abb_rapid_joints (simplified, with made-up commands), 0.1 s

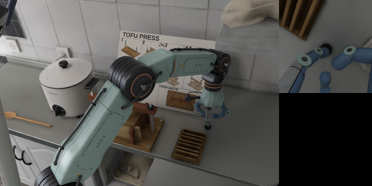R joints 14 31 68 -4 79 -30, 516 -163 21, -21 -8 -98, 93 28 -22, 10, tips 0 -1 147, 17 9 108, -16 9 108. Torso joints 123. Base. Camera -167 -479 774, 56 54 -63, 64 -76 -9
MoveAbsJ [14.5,31.3,68.3,-4.4,79.2,-30.3], v10, fine, tool0;
g_MoveTo 9.8;
Set_thumb [0.0,-0.5,146.6];
Set_index [16.7,9.4,108.4];
Set_middle [-16.5,9.3,108.3];
Set_torso [122.8];
Set_base [0.0,0.0,0.0];

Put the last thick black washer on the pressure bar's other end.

MoveAbsJ [14.7,30.9,68.2,-4.0,79.4,-31.1], v30, fine, tool0;
g_MoveTo 9.7;
Set_thumb [0.0,-0.2,146.7];
Set_index [16.6,9.3,108.7];
Set_middle [-16.3,9.3,108.3];
Set_base [-0.1,0.2,0.0];
